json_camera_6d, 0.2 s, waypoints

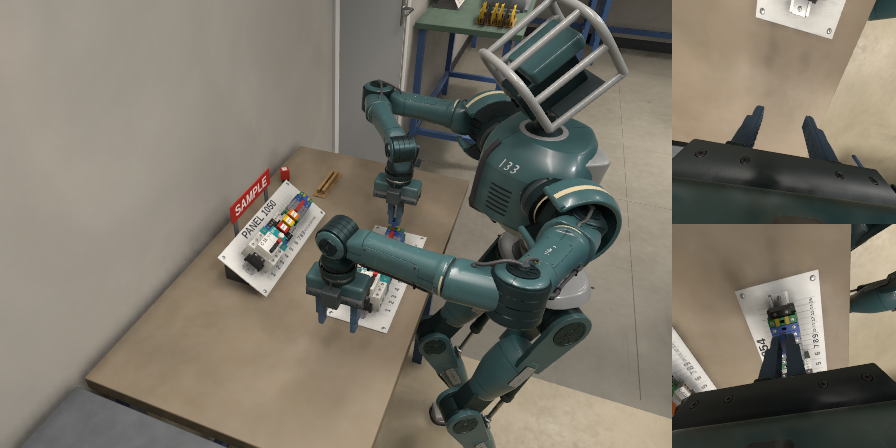R 152 -11 1365, 0 79 62, 93 23 -29, 8. L 4 188 1028, 0 80 60, 93 22 -30, 55. Base. Camera 915, 1 -79 -61
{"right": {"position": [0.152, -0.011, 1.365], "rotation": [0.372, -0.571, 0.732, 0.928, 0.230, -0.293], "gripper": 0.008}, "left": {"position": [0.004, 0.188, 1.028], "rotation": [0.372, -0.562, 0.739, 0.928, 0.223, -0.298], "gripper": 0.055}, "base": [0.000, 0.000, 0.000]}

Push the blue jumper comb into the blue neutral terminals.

{"right": {"position": [0.153, -0.008, 1.367], "rotation": [0.364, -0.573, 0.734, 0.931, 0.225, -0.287], "gripper": 0.000}, "left": {"position": [0.004, 0.188, 1.028], "rotation": [0.372, -0.562, 0.739, 0.928, 0.222, -0.298], "gripper": 0.055}, "base": [0.000, 0.000, 0.000]}
